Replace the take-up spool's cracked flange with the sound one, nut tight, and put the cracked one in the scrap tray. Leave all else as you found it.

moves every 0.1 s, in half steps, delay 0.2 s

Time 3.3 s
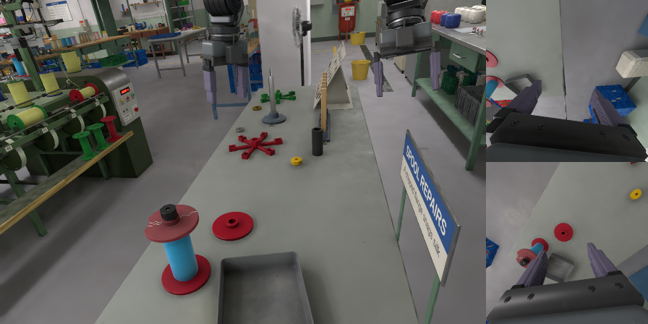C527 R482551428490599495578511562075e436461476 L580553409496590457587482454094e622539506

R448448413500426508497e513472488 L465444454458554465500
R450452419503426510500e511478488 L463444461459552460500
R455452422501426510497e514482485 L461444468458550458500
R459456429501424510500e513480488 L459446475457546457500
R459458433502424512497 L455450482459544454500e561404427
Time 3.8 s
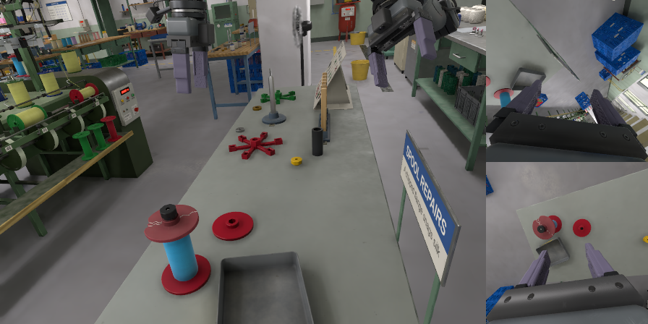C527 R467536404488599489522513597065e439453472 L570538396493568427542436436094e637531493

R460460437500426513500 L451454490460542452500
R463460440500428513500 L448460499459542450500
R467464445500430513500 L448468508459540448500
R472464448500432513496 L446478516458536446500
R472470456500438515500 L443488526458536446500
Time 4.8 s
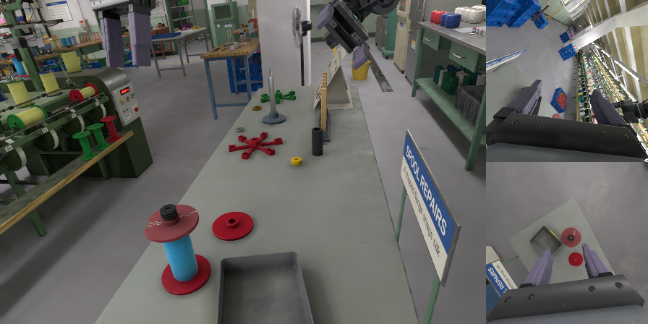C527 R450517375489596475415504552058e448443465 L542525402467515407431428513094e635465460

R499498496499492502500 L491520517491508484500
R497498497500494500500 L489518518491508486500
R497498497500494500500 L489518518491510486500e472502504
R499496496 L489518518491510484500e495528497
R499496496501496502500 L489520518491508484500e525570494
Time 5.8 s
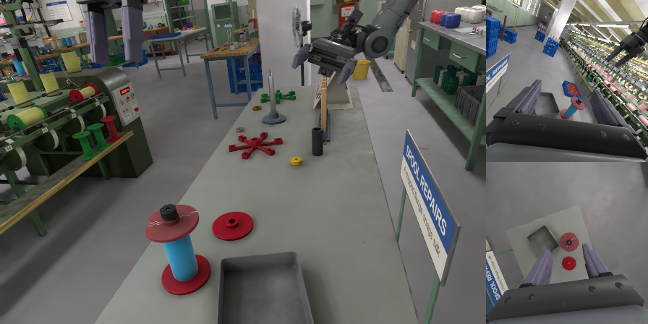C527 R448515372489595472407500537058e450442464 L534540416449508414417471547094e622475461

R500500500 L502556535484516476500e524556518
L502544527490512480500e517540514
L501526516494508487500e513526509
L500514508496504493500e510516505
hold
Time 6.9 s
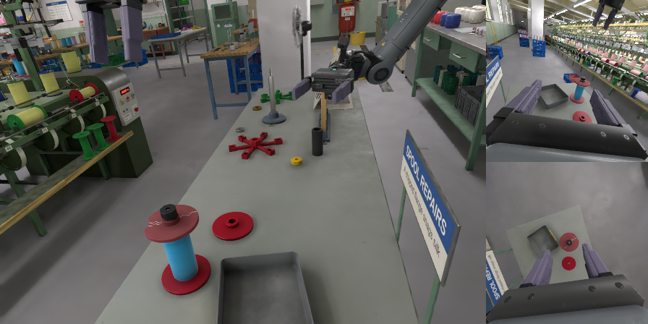C527 R448515372489596472407500537058e450442464 L534556427438510422422500562094e629496466

R500526500e502526499 L500526500e502526499
R500534500e500534500 L500534500e502534499
R500538500e500538500 L500540500e500538500
R500548500e500546500 L500550500e499548502
R500550500e500546500 L500550500e499548502
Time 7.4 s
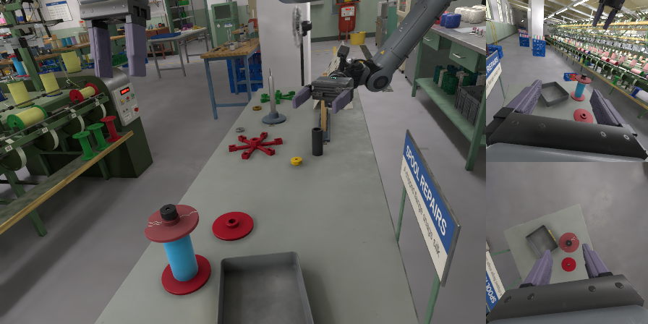C527 R447522372489596472407500537058e450447464 L534563427438510422422500562094e629502466

R500546500e500544500 L500546500e501544502
R500542500e500542500 L500542500e500542500
R500544500e500544500 L500544500e500542500
R502544499e500544500 L500544500e500544500
R500544500e500544500 L500542500e502542499
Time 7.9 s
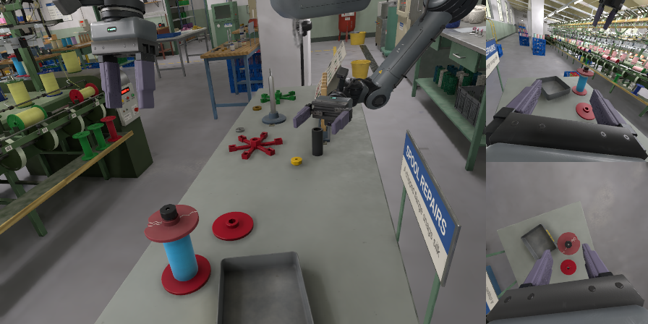C527 R447535372489596473407500537058e450460464 L534576427438510422422500562094e629515467

R500542500e500544500 L500542500e502542499
R500542500e500542500 L500544500e500542500
R500540500e500540500 L500540500e500540500
R500540500e500540500 L500540500e500540500
R500540500e500540500 L500538500e502540499
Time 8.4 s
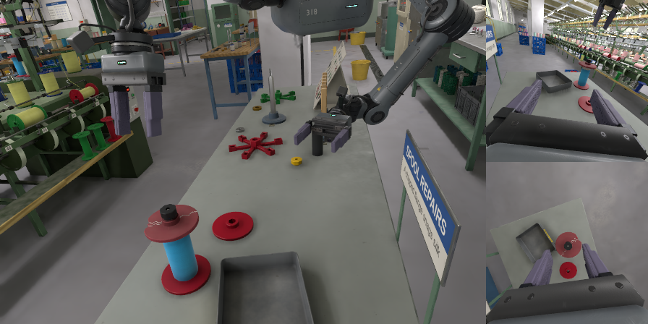C527 R448547372489596473407500537058e450472464 L534588427438510422422500562094e628527467

R500540500e500542500 L500540500e502540499
R500540500e500542500 L500542500e500540500
R500542500e500540500 L500542500e500540500
R500540500e500540500 L500540500e500540500
R500540500e500540500 L500540500e500540500
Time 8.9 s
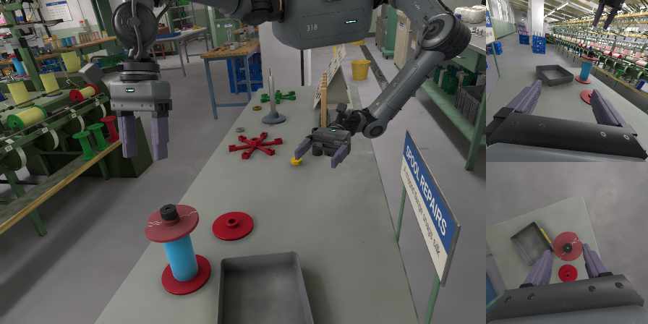C527 R448558372489596472407500537058e450483464 L534599427438510422422500562094e629538467

R500540500e500540500 L500540500e500540500
R500540500e500540500 L500540500e502538499
R500540500e500540500 L500540500e502540499
R500540500e500542500 L500540500e502540499
R500536500e500540500 L500536500e501536498
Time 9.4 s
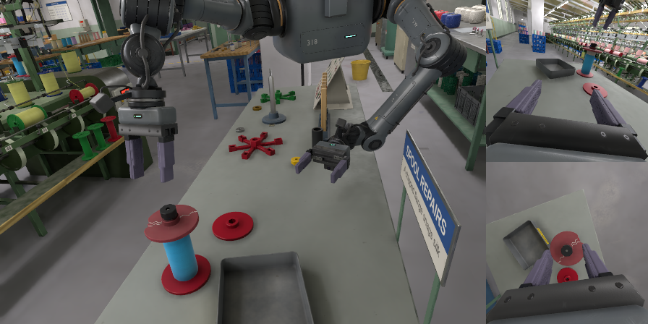C527 R447570372489596472407500537058e450494464 L534611427438510422422500562094e629549467

R500528500e502534499 L500526500e503528495
R500518500e502522499 L500518500e501520498
Re500510500
hold
R500502500
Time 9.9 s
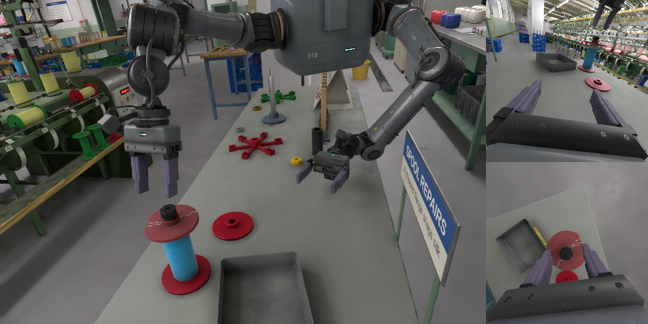C527 R448577372489596472407500536058e450504464 L534618427438510422422500562094e629558466

hold
hold
R500504500500498500500 L500502500
R502506501500494500500
R505510503500488500500
R509514503500484500497
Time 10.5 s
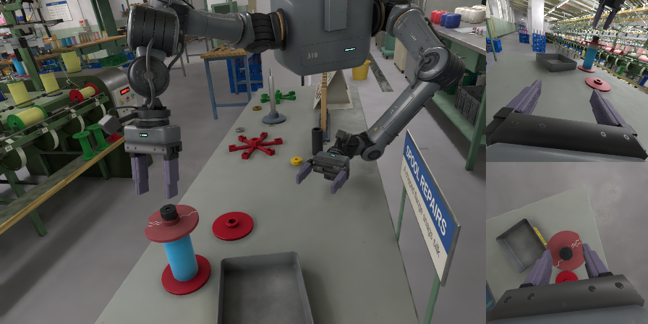C527 R448578372490596472406500535058e450504464 L534618427438510422422500562094e629559466

R509518503500478500500
R507522504500474500500
R505524503500472500500
R502524501500472500500e489518505
R500532500500482500500e490524503
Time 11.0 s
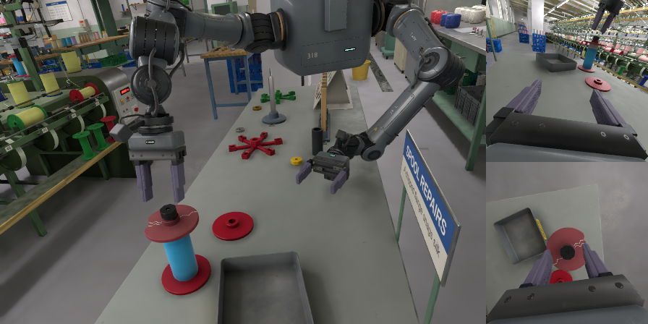C527 R450582373495596471401500516056e448506466 L534618427438510422422500562094e629559466

R500538500500490500500e494524500
R502532499e496522499
R500522500e498516499
R498510501500500500497e498508501
hold
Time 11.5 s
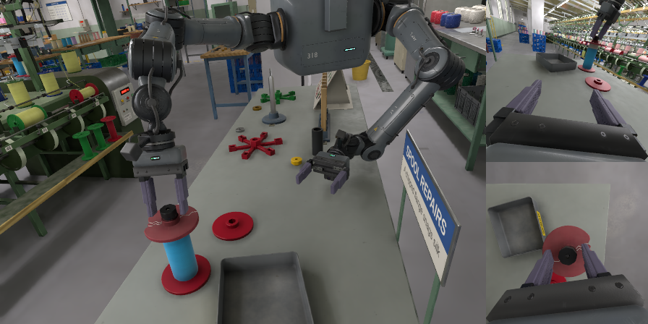C527 R450591373499596471400500503055e446512466 L534618427438510422422500562094e629559466

R500500500
R500500500500500500460
R500502500500500500460
R500500500500500500462
hold
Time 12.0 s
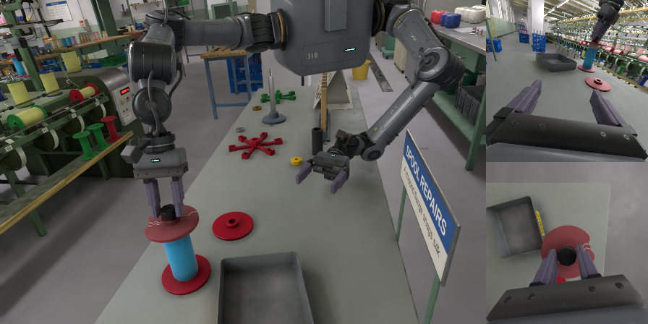C527 R450591373499596471400500503031e445513466 L534618427438510422422500562094e629559466

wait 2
R500490500
R500478500
R501456498
R502442499
R512434505
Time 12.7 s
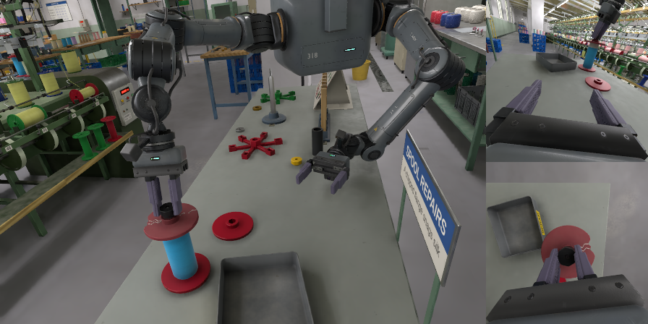C527 R450590373499596471400500503030e446512466 L534618427438510422422500562094e629559466

R527438513
R556462527
R583488539
R596498546
R596498548
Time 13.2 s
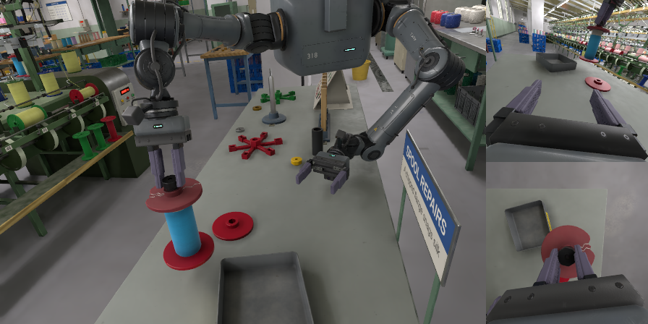C527 R457575376498596470400499503030e445507468 L534618427438510422422500562094e629559466

R594496547e501490502
R593498545e510478497
R595498544499500498500e517470493
R596498548
R596498546
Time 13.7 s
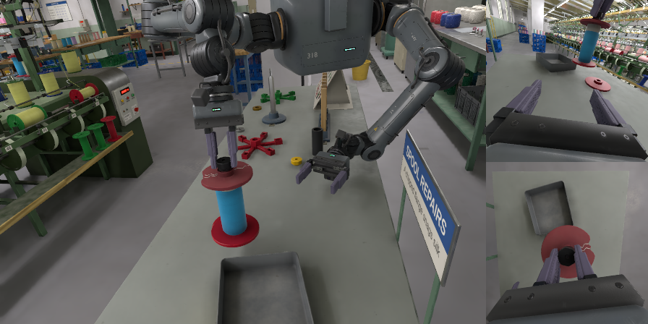C527 R483575389498595470400499503030e444505470 L534618427438510422422500562094e629559466

R593500545e535466479
R591498543e541462477
R581502540e540474475
R557520529
R532532515 L499500498
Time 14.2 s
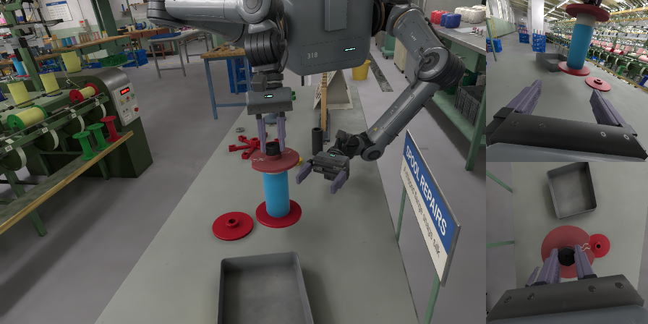C527 R509575402499595470400500504030e452497465 L534618427438510422422500562094e629559466

R512538507 L494500494
R502538501 L487500485500500500494e506510505
R498538501 L478500475e509518508
R500534500 L472502463500500500491e505522511
R500530500 L460502452e498530515
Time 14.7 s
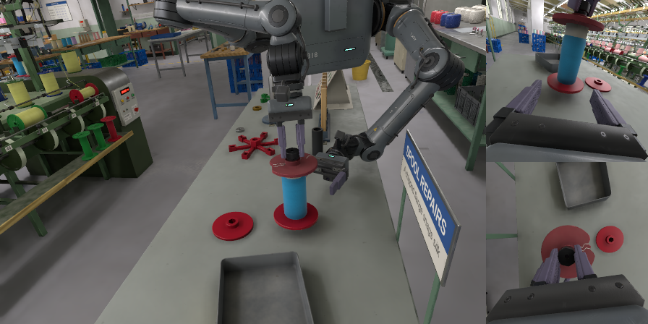C527 R518584406499595470400500504030e457499460 L533618425438510422422500562094e629560467

R499520498 L454504445e489536518
R498510499 L456506446e486540521
L459506450e480538523
L463506453e470524518
L467504460
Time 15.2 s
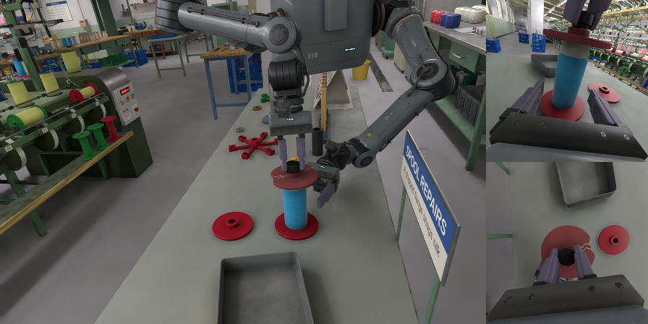C527 R518591406499596470400500504030e457502459 L522619412438510422422500562085e627569471

L477502472
L486502483
L494500494
L498500499
hold
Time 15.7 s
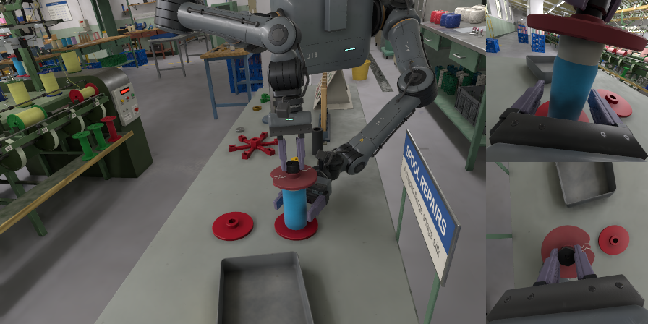C527 R518591406499595470400500504030e457502459 L515620403438510422422500562085e619572474

R500502500500500500517 L500500500500502500460
L500500500500502500460
L500500500500500500460
hold
L500500500500500500460
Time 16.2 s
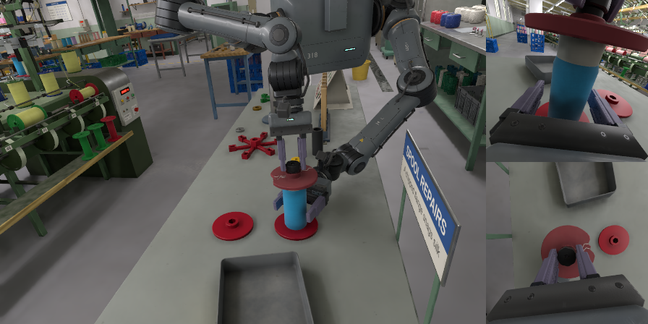C527 R518592406499596470400500504042e457502458 L515621403438510423422500563084e619572474

L500500500500500500460
L500500500500500500490
L500500500500500500490
L500500500500500500490
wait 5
R500498500503532491500
R500496500507566481500
R500496500513578479500e508502493
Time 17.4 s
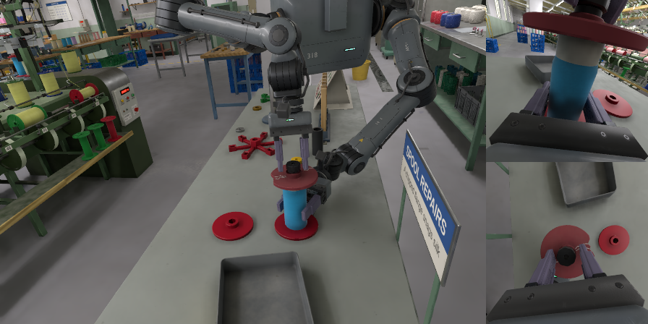C527 R518592406499595470400500504047e457502458 L514621403438510422422500563061e619572474

R500498500517578480500
R500500500518578484500
R501504502521578485500e519494488
R501504504520578490500e524486489
R499502502519578492500
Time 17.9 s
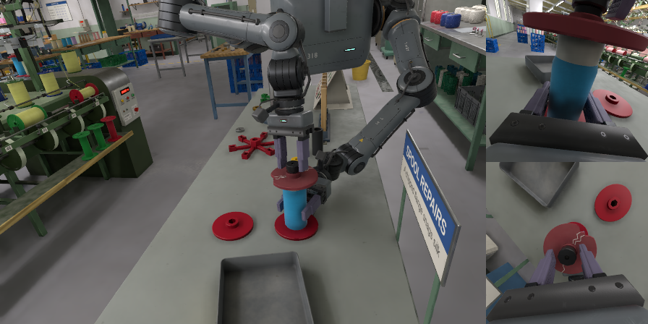C527 R518591406499599483427511568047e459504456 L514621403438510422422500563061e619572474

R501504502515580495500e517500488
R500504500510574499460e519488492
R500502500506550498460
R500502500502524499460
hold
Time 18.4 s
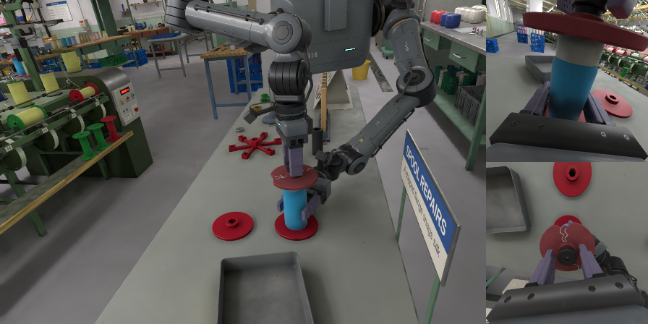C527 R518592407500600499493501600047e465502453 L514621403438510422422500563061e619572474

R500500500
R500500500500500500463
L500500500
hold
hold
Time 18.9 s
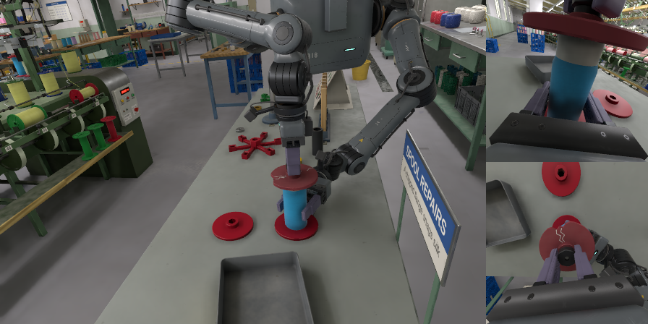C527 R518592407500600500504500600030e465502453 L514621403438510422422500563061e619572474

R500500500500456500500
R500500500500412500500e505484503
R500500500500398500500
R500500500500398500500
R498500501500398500500e507484502
R498500501500398500500
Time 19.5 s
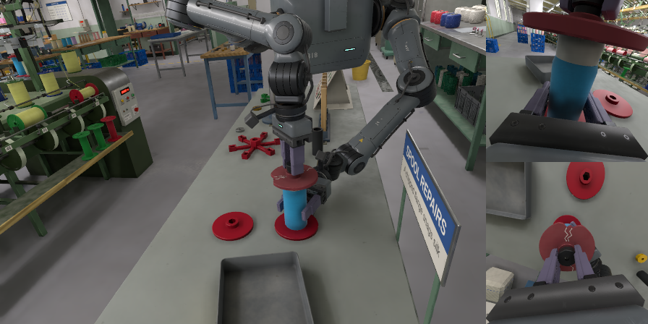C527 R518592407500600500454500589030e466500454 L514621403438510422422500563061e619572474

R498500501500398500500
R498500501500398500500e502498499
R500500500500398500500
R498500501501398502500
R498500501501396502500e500502500
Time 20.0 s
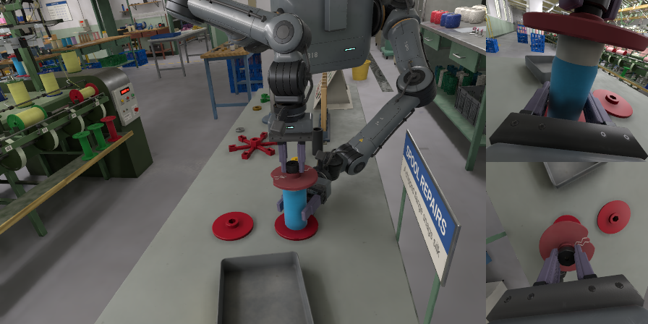C527 R518592407500600500401500511030e467497454 L514621403438510422422500563061e619572474

R498500501500398500500
R498500501500398500500e500502500
R498500501501398502500
R498500501501398502500
R498500501500398500500e499504498
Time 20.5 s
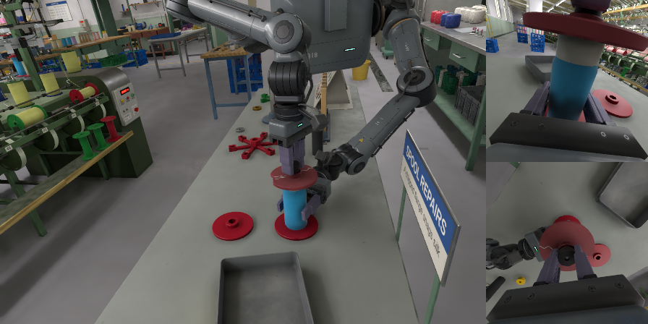C527 R518592407500600500435500424030e467496454 L514621403438510422422500563061e619572474

R498500501500396500500
R498500501501398502500
R498500501501398502500
R498500501500404500517
R498500499500434500500
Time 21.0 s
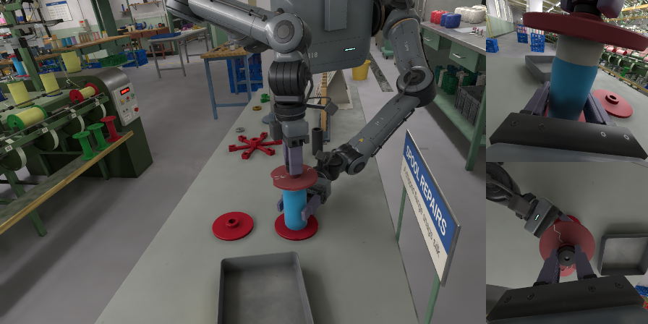C527 R518592407500600500527500404030e468495454 L514621403438510422422500563061e619572474

R498500499501466502500
R498500501499486502500
R500500500
hold
hold
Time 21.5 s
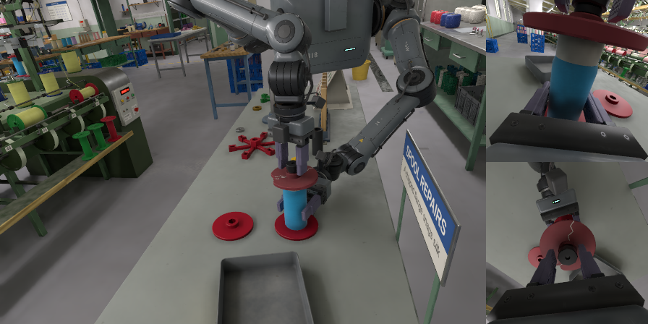C527 R518592407500600500572500431047e469493455 L514621403438510422422500563061e619572474

hold
hold
R500500500500544500500
R500500500499588498500
R500500500499600498500
